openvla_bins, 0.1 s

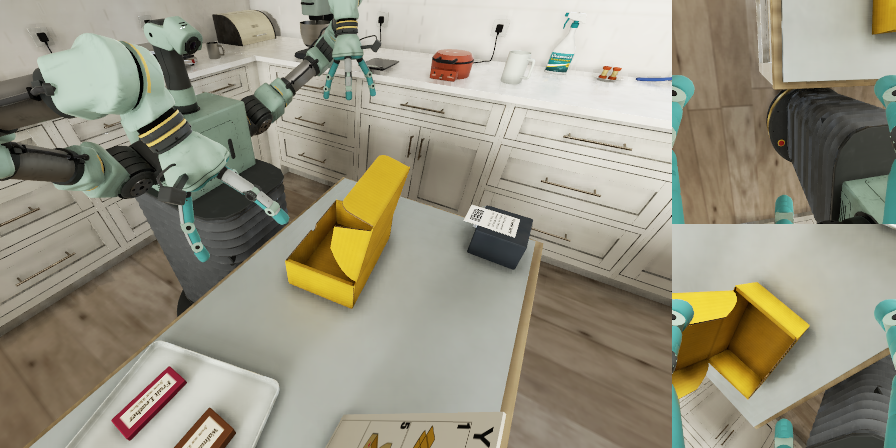R -149 -8 490, 44 69 58, -82 5 57, 142, tips 0 -82 147, 71 41 147, -70 41 146. L 39 -385 899, 6 90 43, -5 43 -90, 142, tips 0 82 147, 71 -41 147, -71 -41 147. Base. Camera 555, -1 -76 -64

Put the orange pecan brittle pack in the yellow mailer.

128 123 124 128 128 128 255 128 128 128 128 128 128 128 128 128 128 123 123 128 128 128 255 128 128 128 128 128 128 128 128 128 128 128 128
